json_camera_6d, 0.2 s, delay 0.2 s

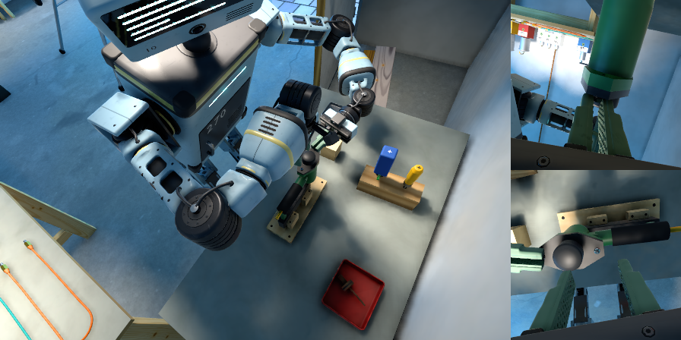R 130 -44 734, 17 51 85, -47 79 -38, 47. L 192 -75 826, -73 68 -10, 64 61 -46, 8. Base. Camera 1673, -15 -51 -85
{"right": {"position": [0.130, -0.044, 0.734], "rotation": [0.864, 0.337, -0.373, -0.474, 0.793, -0.383], "gripper": 0.047}, "left": {"position": [0.192, -0.075, 0.826], "rotation": [0.253, 0.402, 0.880, 0.640, 0.613, -0.464], "gripper": 0.008}, "base": [0.000, 0.000, 0.000]}

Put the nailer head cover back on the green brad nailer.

{"right": {"position": [0.130, -0.044, 0.734], "rotation": [0.864, 0.337, -0.374, -0.474, 0.793, -0.383], "gripper": 0.047}, "left": {"position": [0.192, -0.075, 0.826], "rotation": [0.253, 0.401, 0.881, 0.640, 0.614, -0.463], "gripper": 0.018}, "base": [0.000, 0.000, 0.000]}
